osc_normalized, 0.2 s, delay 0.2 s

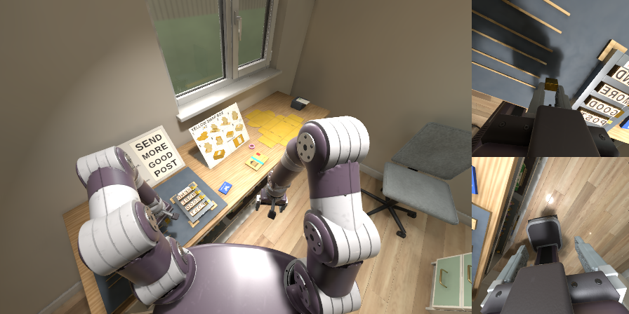R 329 -117 179, 0 0 -100, 0 -100 0, 94. L 271 357 75, 0 0 -100, 91 -42 0, 24. Base. Camera 20 7 849, 67 5 -74, 8 -100 0

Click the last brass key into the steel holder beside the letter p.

[0.003, 0.000, -0.001, 0.000, 0.000, 0.000, -1.00, 0.254, -0.222, 0.016, 0.004, 0.008, 0.457, 0.74, 0.000, 0.000, 0.000]
